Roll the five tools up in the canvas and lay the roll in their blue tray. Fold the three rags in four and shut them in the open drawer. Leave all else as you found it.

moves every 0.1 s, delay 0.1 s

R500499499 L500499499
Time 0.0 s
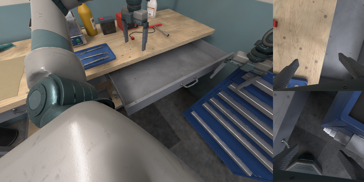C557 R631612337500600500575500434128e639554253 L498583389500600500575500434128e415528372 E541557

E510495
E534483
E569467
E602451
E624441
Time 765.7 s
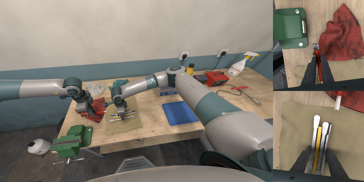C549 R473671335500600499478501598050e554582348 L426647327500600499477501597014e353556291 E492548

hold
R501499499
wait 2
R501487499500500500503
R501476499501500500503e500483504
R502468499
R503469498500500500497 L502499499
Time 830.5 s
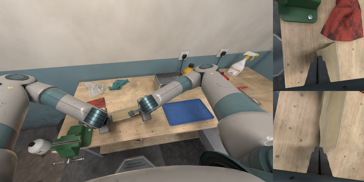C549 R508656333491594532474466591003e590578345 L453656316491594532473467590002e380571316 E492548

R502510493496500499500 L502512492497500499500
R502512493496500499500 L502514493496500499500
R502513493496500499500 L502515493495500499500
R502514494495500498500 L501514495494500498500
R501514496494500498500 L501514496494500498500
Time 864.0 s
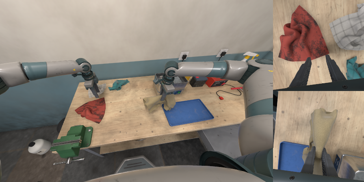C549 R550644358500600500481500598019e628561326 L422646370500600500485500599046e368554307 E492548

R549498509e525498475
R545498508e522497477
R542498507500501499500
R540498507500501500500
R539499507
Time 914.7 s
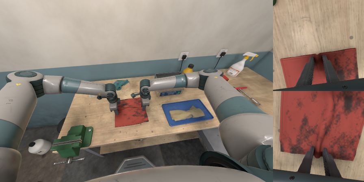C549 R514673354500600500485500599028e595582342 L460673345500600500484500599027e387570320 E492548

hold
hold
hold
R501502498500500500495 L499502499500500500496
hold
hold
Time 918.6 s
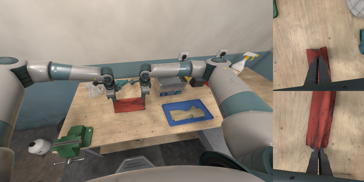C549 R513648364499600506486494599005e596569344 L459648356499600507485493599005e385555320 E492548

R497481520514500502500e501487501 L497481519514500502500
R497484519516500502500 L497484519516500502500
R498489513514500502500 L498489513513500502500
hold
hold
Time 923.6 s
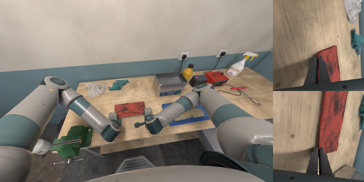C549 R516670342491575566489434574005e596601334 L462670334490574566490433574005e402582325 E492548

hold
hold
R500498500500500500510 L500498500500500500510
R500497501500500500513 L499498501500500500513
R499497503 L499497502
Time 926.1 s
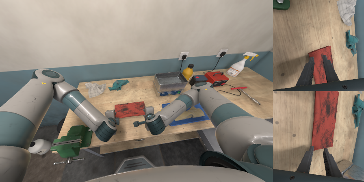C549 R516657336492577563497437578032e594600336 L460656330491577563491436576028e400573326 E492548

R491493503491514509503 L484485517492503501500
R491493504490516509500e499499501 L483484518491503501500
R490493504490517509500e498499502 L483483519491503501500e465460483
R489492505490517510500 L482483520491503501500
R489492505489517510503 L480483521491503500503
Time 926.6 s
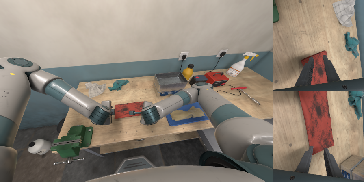C549 R512655338495584554520448583035e592600336 L455651337491583555495444583031e389557322 E492548

R489493505489518510500 L480484522491504500500
R489494505489518509500 L479485522491504501500
R489495505490518508500 L479488523491505501500
R489496505490517507503e494496504 L478490523491504501500
R488497505490516507500e493495505 L476493523491505500500e481484483
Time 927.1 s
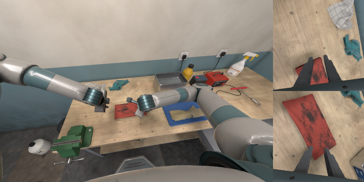C549 R507653341496591540549467580041e591602336 L445645348493590543501457590034e377543315 E492548

R488498506491516506500e492495505 L475496524491505500504e482490484
R487500505491517505500e490495506 L471501526491506500500e479503483
R487502506491518504504e488492508 L468505528491507500500e482508486
R486504507491519504500e486494507 L463509530490508500500e485509488
R485506508490520503500 L460512532490509501503
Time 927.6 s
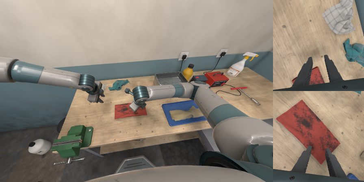C549 R502653344497596528570482569045e587599338 L434645359496595531508470595038e369539307 E492548

R484508508490521503500 L457514533490510501500
R484509508490521502504 L456516534490510501500
R484510507491521502500 L455517534490510500500
R485510507491521502500 L455517534490511500503
R486510507491521502500 L456518532490511500500
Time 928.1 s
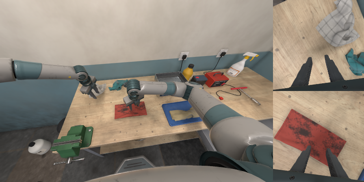C549 R495657347500599515588493547049e580602339 L416652373499599516522485596044e367543306 E492548

R486510506492520502504 L458517531491510501500
R488509506493518501500 L462516528492509501500
R489508505494516501500 L467514525494508501503
R491507504495513501500 L472512520495507500500
R493505503496511501500 L478509516496506500500
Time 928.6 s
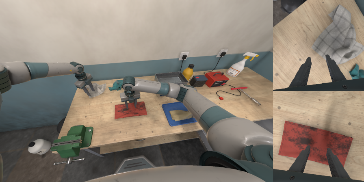C549 R490660350501600504597498524053e573606338 L400658384500600504534497594047e372553310 E492548

R496503502 L486505509
hold
hold
hold
hold
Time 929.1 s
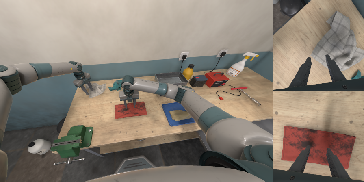C549 R488662351501600500599499514053e571607337 L394661389500600500539500592047e375558313 E492548

R501499499
R502499499
L502498500
hold
R502499499
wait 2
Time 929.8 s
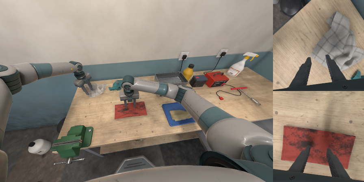C549 R488662351500600500599499514053e571607337 L394661389500600500539500592047e375558313 E492548

hold
R501503499 L501503498
R500507499 L501508497
R500512498 L500514497
R499514497 L500517497500500501500
R499515497499500501500 L500519497
R500515497 L500518497
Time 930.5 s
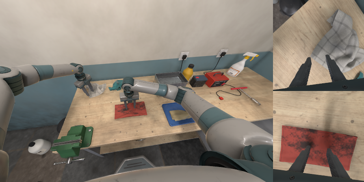C549 R488665351501600500599499514053e571609336 L394665389500600500539500592047e376560313 E492548

R500513498 L501516497
R501511498 L501512498
L501507498
hold
R501500499
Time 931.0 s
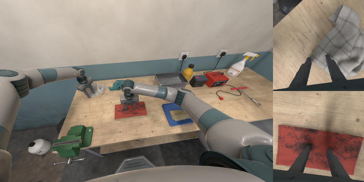C549 R488671350500600499599500514053e571612334 L394672388499600500539500592047e377564314 E492548

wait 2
R501500499 L501499499
R501501499 L501501499
R501502499 L501502499
L501503499
R501502499500500500495 L501503499500500500496
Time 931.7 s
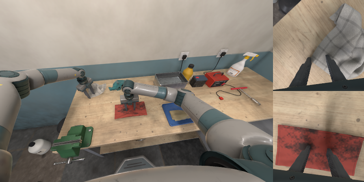C549 R488671350500600499599500514053e571612334 L394673388499600500539500592047e377565314 E492548

L501503499500500500493
L501504499
L501503498
R500502499500500500495 L501503498500500500497
hold
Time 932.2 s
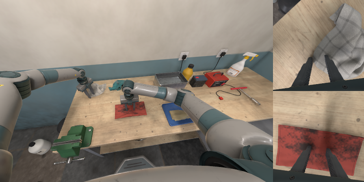C549 R488672350500600500599500514043e571612335 L394673389500600500538500592037e377566315 E492548

R501503499 L501502498
R501502499
R501502499500500500495 L501502498499500500496
hold
hold
L501503498
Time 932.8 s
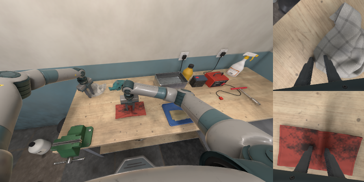C549 R488672350500600500599500514038e571612335 L394673389500600500538500592033e377566315 E492548

R501502499500500500495 L501503498500500500496
L501502498
hold
hold
R501502499500500500494 L500503498500501500496
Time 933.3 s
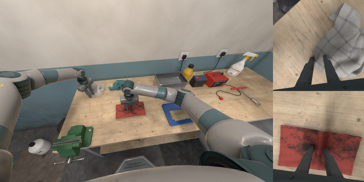C549 R488672350500600500599500514034e571612335 L394673389500600500538500592029e377566315 E492548

hold
L500502498
hold
R501502500500500500495 L500502498500500501495
hold
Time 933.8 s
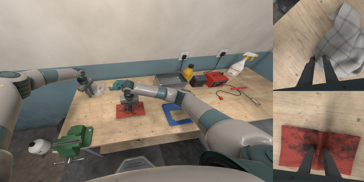C549 R487672350500600500599500514023e571612335 L394673389500600500539500592020e377566314 E492548

L501503498
L501503498499500500500
R501503499500500500495 L501502498499500500497
L500502498499500500497
R501502499 L500503498
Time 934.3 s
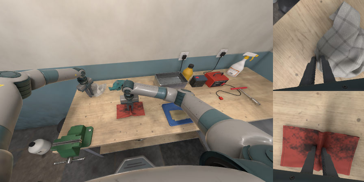C549 R487672350499600500599501514019e571612335 L394673389500600500539500592018e377566315 E492548

L500503498500500500500
R501502499500500500494 L500503498500500500495
L500502498
hold
R501499500 L501499499500500500500
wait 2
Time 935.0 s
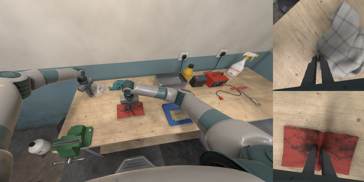C549 R487672350499600500599501515015e571612335 L394673389500600500539500592013e377566315 E492548

R501501499
hold
R501501499500500500493 L500499499500500500494
R501500499500500500493 L500499499500500500494
R501501499500500500495 L501499499500500500495
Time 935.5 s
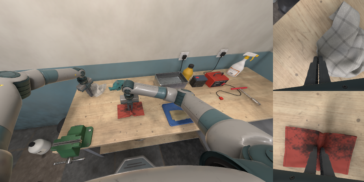C549 R488671350499600500599501514010e571612334 L394673388500600500539500592004e377566314 E492548

R501501499500500500495
hold
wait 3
R501497499 L502490497
R501492499 L502479495500499500500
R501486498 L503467494
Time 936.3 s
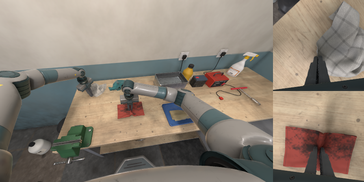C549 R488671350500600500599500514009e571612334 L394672388500600500539500592003e377565314 E492548

R501482498 L504459492500498500500
R501479498 L504454491
R502478498e500483510 L504451490500498500500
R501477498e501476513 L505450490499498500500
R502477499e501475513 L506449489499498500500
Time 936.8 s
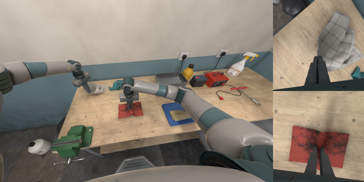C549 R488663350500600500599500514009e571609336 L395655385500600501537499593003e372554310 E492548

R501478498e500480510 L507451489499498500500
R502479497e500480510 L506453487500497500500
R502479497e501476511 L508455486500497500500
R503479496e502477510 L509455484500496500500
R504478495e502481508 L511455481499496500500
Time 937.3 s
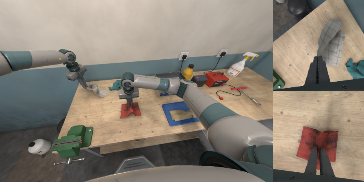C549 R488656349500600500599500514009e572600341 L397637381500600501534499594003e367542305 E492548

R505478494e503480508 L512454479499496500500
R506478494e504475509 L514454476499496500500
R507477493e505475508 L515453475500495500500
R507477492 L516453473499495500500
R507478491 L516453472499494500500e497473486
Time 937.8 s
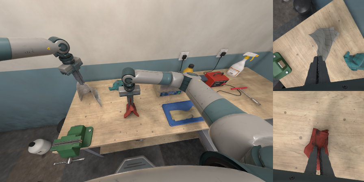C549 R490646347500600500599500514009e574590345 L403617372500600501527499596003e363531299 E492548

R507478491e504481505 L517455472499495500500e498474486
R508479491e505473507 L517456472499495500500
R508479492 L517458472499495500500
R508480492 L516459473499494500500
R507481491 L515462474500495500500
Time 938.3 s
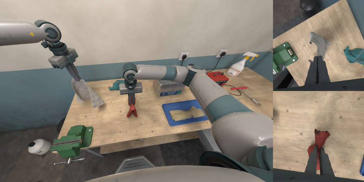C549 R492637344500600500599500514009e576581347 L409598361500600500520500598003e361520291 E492548

R507482492 L515465475500495500500
R506484492e503487502 L514468478500496500500
R506486493e503482503 L512472480499496500500
R505488495e503481503 L510476484499497500500e503486495
R504491496e503484502 L508481486499497500500
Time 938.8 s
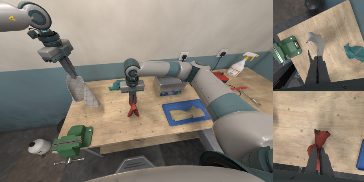C549 R494630341500600500599500514009e578575348 L414585352500600501514500599003e360513286 E492548

R503493497e502489501 L506487491
Re501493501
hold
hold
hold
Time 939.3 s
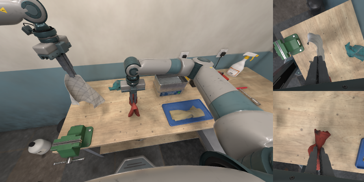C549 R495629340500600500599500514009e579571349 L416581349500600500512500599003e361510284 E492548

hold
hold
hold
hold
hold
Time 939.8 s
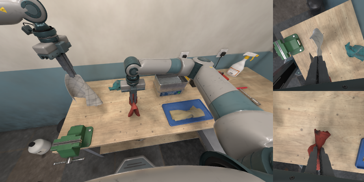C549 R495628340500600500599500514009e579570349 L416581349500600500512500599003e361510284 E492548

hold
hold
hold
hold
hold
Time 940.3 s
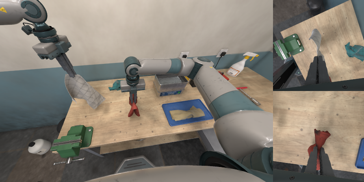C549 R495629340500600500599500514009e579570349 L416581349500600500512500599003e361510284 E492548

hold
hold
hold
hold
hold
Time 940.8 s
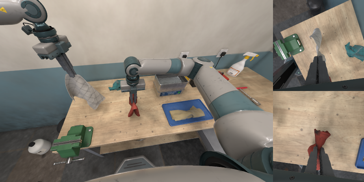C549 R495629340500600500599500514009e579570349 L416581349500600500512500599003e361510284 E492548

B500495500
B500483500
L503498499 B500468501
B500454501
B500444501
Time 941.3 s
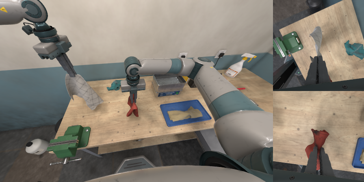C549 R497628341500600500599500514009e581570349 L417581349500600500512500599003e362510285 E492548

B500438500
B501437500
B501441501
B500450501
B500462501
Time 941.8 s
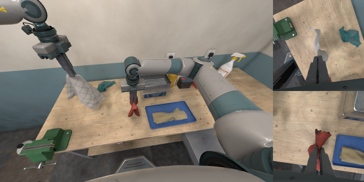C549 R494629340499600500599501514009e575570348 L415580349499600500512500599003e357510284 E492548

B500476500
hold
hold
hold
hold
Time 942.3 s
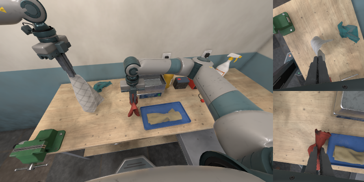C549 R495629340499600500599501514009e578570349 L415581349499600500512500599003e360510284 E492548

hold
hold
hold
hold
hold
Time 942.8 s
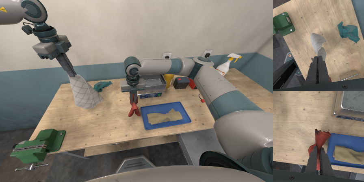C549 R495629340499600500599501514009e579570349 L416581349499600500512500599003e361510284 E492548

hold
hold
hold
hold
hold
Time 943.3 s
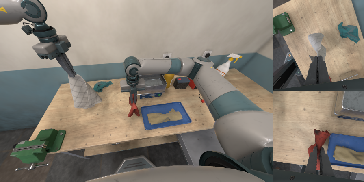C549 R495629340500600500599500514009e579570349 L416581349500600500512500599003e361510284 E492548

hold
hold
hold
hold
hold
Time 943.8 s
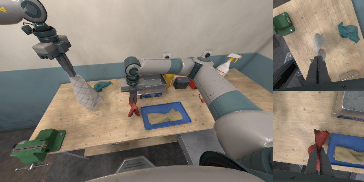C549 R495629340500600500599500514009e579570349 L416581349500600500512500599003e361510284 E492548

hold
hold
hold
hold
hold
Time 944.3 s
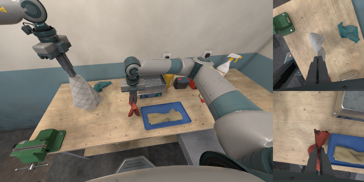C549 R495629340500600500599500514009e579570349 L416581349500600500512500599003e361510284 E492548

hold
hold
hold
hold
hold
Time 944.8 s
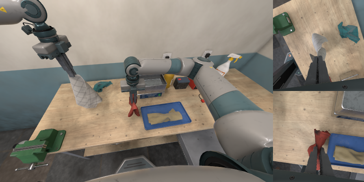C549 R495629340500600500599500514009e579570349 L416581349500600500512500599003e361510284 E492548

hold
hold
hold
hold
hold
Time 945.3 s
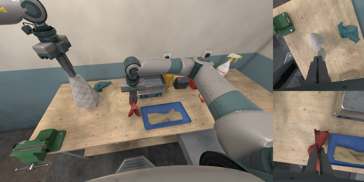C549 R495629340500600500599500514009e579570349 L416581349500600500512500599003e361510284 E492548

hold
hold
hold
hold
hold
